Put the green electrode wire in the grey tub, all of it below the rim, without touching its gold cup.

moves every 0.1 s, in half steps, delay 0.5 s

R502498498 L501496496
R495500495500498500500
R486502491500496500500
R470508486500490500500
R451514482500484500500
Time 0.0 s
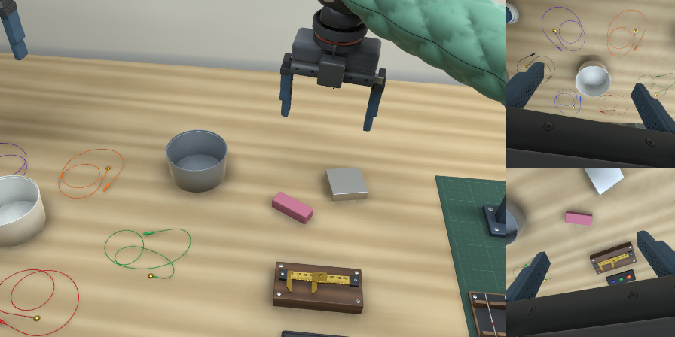C545 R530624397500600500597500474110e614579302 L403610419500600500597500474110e312604344

R432520475500480500500
R416524470500476500497
R408528468500472502500
R403530465500470502500e453522540
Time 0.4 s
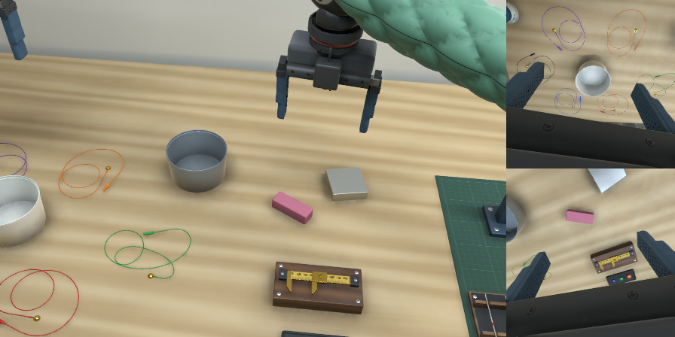C545 R527625396500600500597500477110e613580303 L403610419500600500597500474110e312604344

R405530465500470500500
R403530465500470500500 L504496497
R405530467500472500500
R403534465500470502500
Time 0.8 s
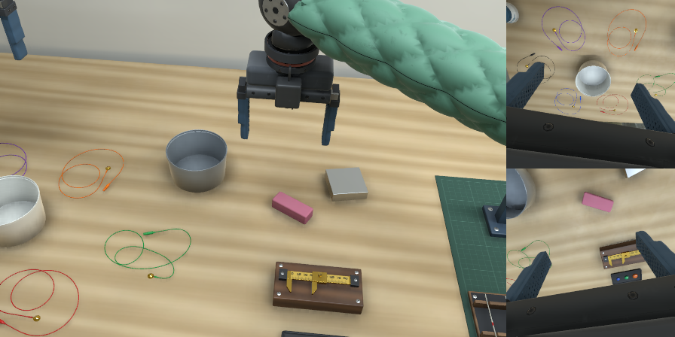C545 R510631391500600500600500495107e606584309 L402610419500600500597500474110e312604344

R409540466500470502500
R418550468500472500500e441528533
R435556475500476500500e450526525
R456558483500480502500
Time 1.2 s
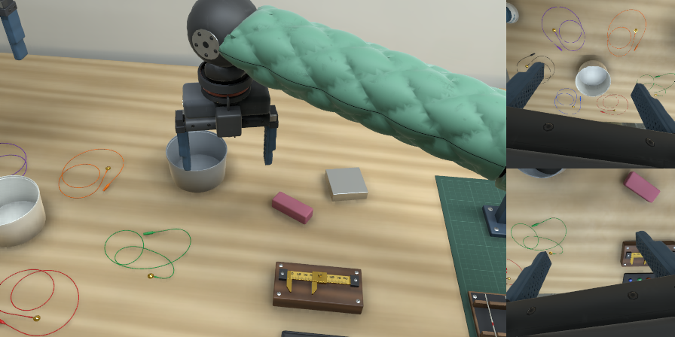C545 R489638384500600500599500517107e596589317 L403610419500600500597500474110e313604344

R480548490500488502500
R493534495
R502518498502498500500
R504506497502500500497
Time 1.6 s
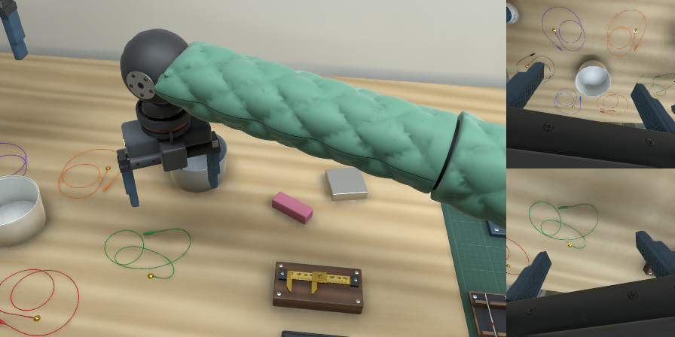C545 R471649378500600500593500537107e584595324 L403610419500600500597500474110e313604345

hold
hold
R500496498
hold
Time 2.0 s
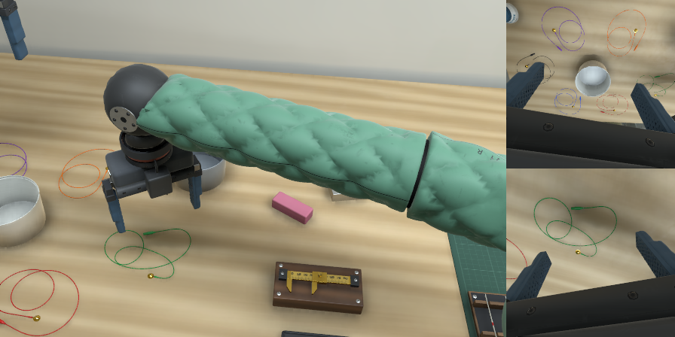C545 R468657377500600500591500542107e582599323 L403610419500600500597500474110e313604345

hold
hold
hold
hold
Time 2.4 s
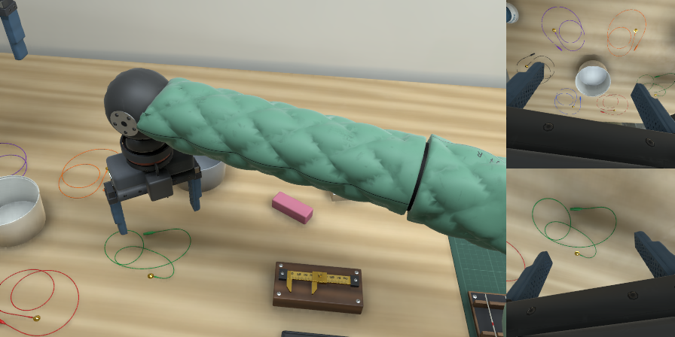C545 R468657377500600500591500542104e582599323 L403610419500600500597500474110e313604345

R503494495
hold
hold
R501498496
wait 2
R502504500
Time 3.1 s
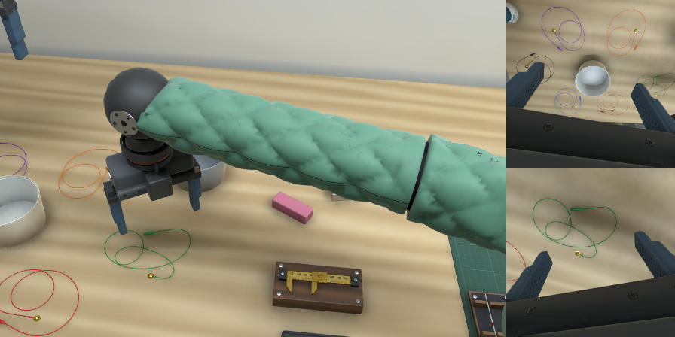C545 R468657377500600500591500542104e582599323 L403610419500600500597500474110e313604345

R500514500500500500503
R496528503
R495538505
R497546507
R497546505
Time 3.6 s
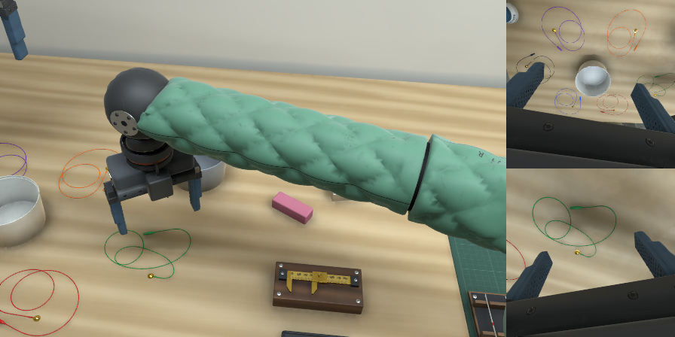C545 R468658377500600500591500542104e582599323 L403610419500600500597500474110e313604345

R496542503
R498534500e486512501
R502528500
R502522498
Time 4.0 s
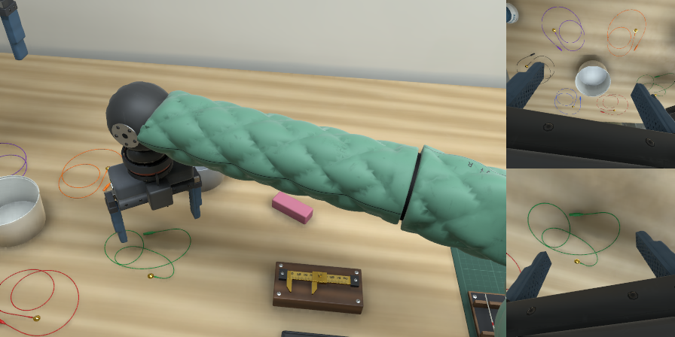C545 R467666378500600500591500542107e580603322 L403610419500600500597500474110e313604345

R499514496
R502506498
hold
R502502498
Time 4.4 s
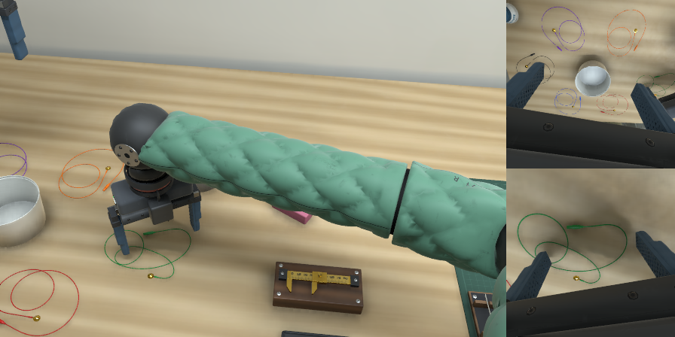C545 R467674379500600500591500542107e579606322 L403610419500600500597500474110e313604345

R502502498
hold
hold
R502500498
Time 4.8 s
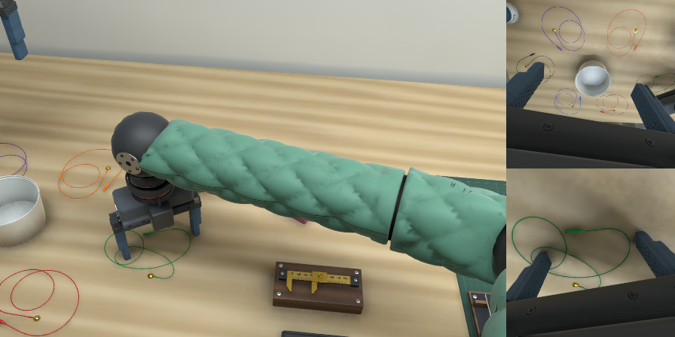C545 R467676379500600500591500542107e578607321 L403610419500600500597500474110e313604344

R502498498500500500460
R502498498500500500460
R502498498500500500460
R502498498500500500490
R502498498500500500490
R502498498500500500460
R501498496500500500460
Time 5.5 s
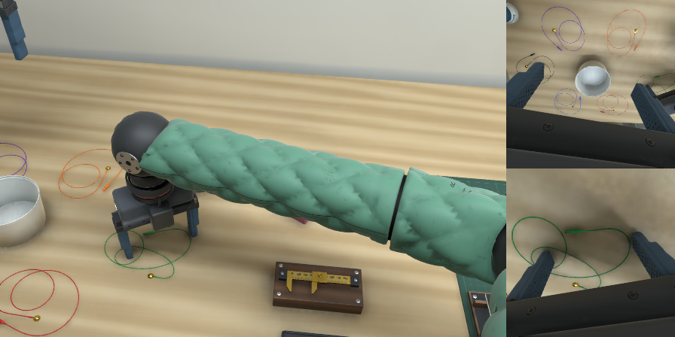C545 R467676379500600500591500542077e578607321 L403610419500600500597500474110e313604345

R500500498500500500490
R502498498500500500490
R502498498500500502471
hold
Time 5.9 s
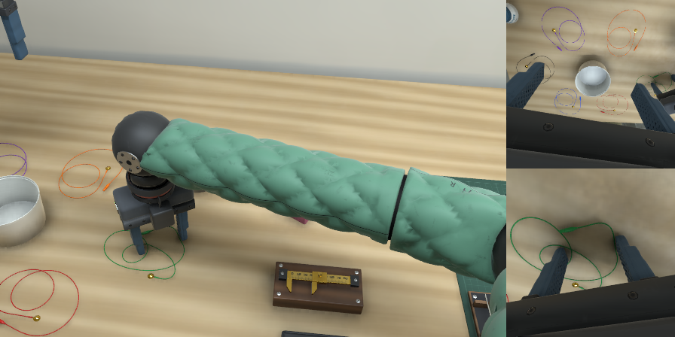C545 R467676379500600500591500542050e578607321 L403610419500600500597500474110e313604345

hold
hold
hold
hold
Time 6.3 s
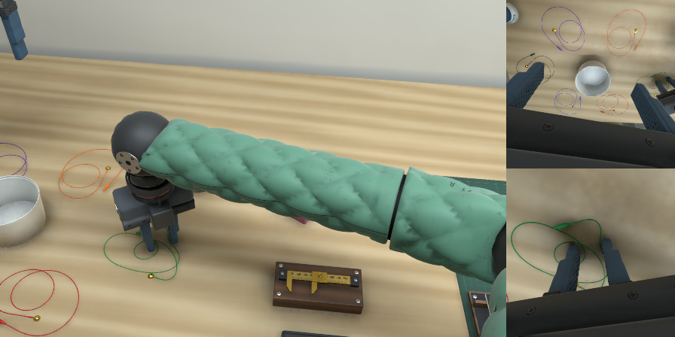C545 R467676379500600500591500542015e578607321 L403610419500600500597500474110e313604344

hold
R501488496
R501472496
R501448496
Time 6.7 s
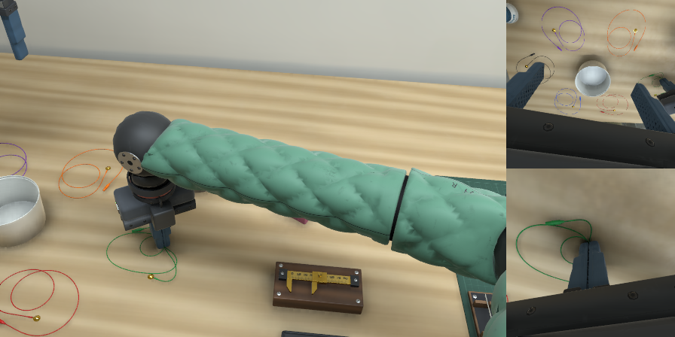C545 R467676379500600500591500542000e578607321 L403610419500600500597500474110e313604344

R499428494
R500414492e502464520
R500402492e503456524
R502396498e503456522
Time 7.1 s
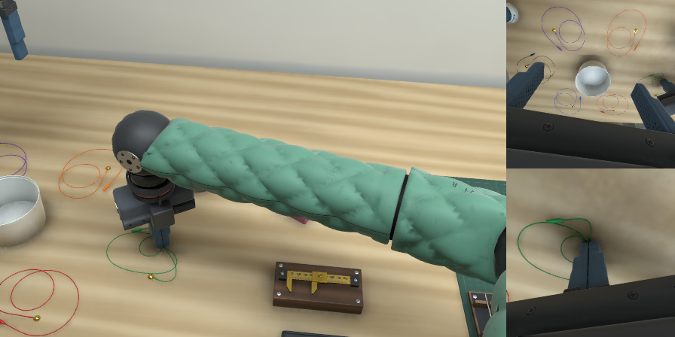C545 R467674379500600500591500542000e579606321 L403610419500600500597500474110e313604344

R503398504e499454523
R508398517
R512400530
R515410544
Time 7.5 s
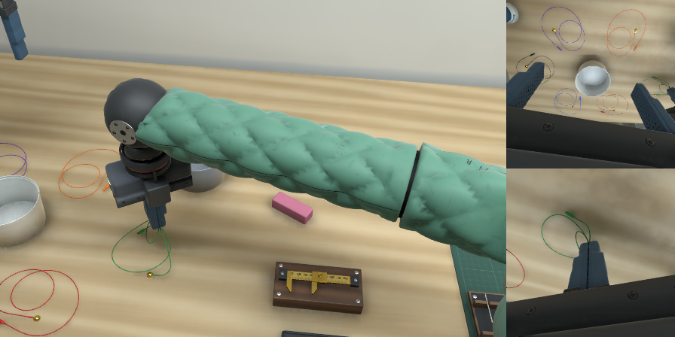C545 R467656378499600500591500542000e581598324 L403610419500600500597500474110e313604345

R518420556
R520438565
R521452571
R524470575
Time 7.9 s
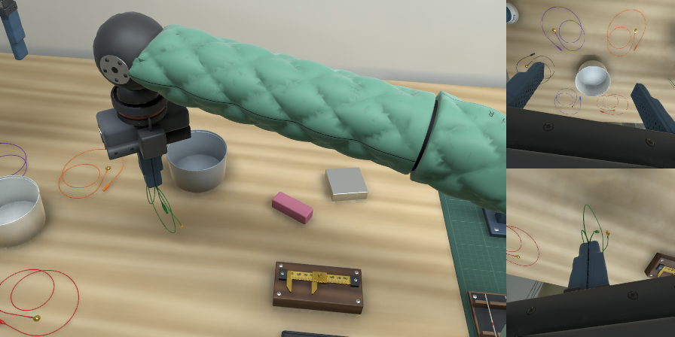C545 R468635382499600500591501542000e582588328 L403610419500600500597500474110e313604345

R523484573
R523492569e475484519
R519496563e473484520
R518496556
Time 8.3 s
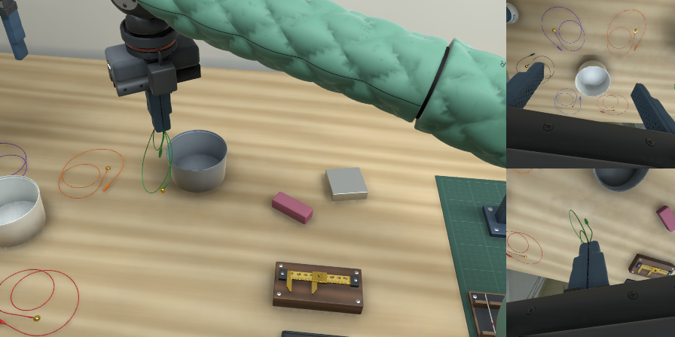C545 R472622396499600500591501542000e580580332 L403610419500600500597500474110e313604345

R516496546
R513496532
R508498521
R504498511
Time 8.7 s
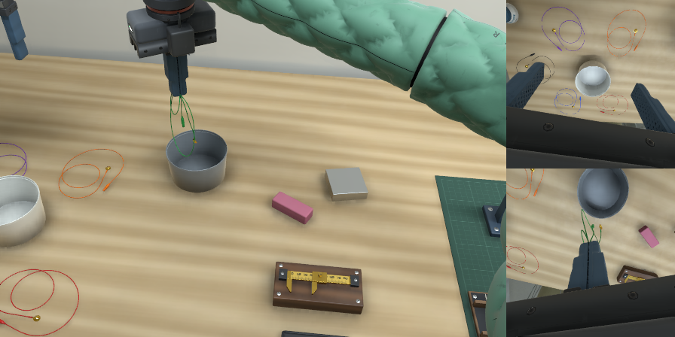C545 R476620411499600499591501542000e577576335 L403610419500600500597500474110e313604344

R503496504502500500500
R502496500
hold
hold
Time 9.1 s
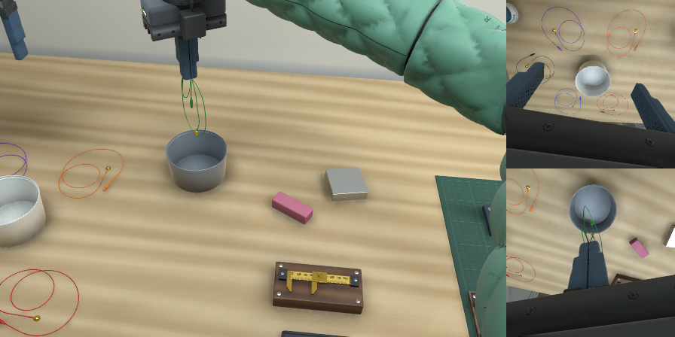C545 R478620419499600499591501542000e575575337 L403610419500600500597500474110e313604344

hold
hold
hold
hold
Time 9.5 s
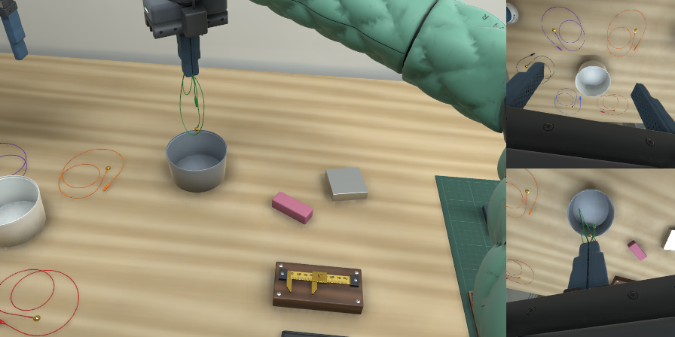C545 R479620420500600500591500542000e575575337 L403610419500600500597500474110e313604344

hold
hold
hold
hold
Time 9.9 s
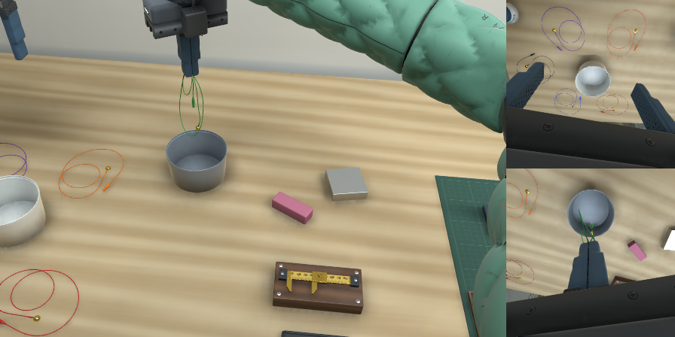C545 R479620420500600500591500542000e575575337 L403610419500600500597500474110e313604344

hold
hold
hold
hold
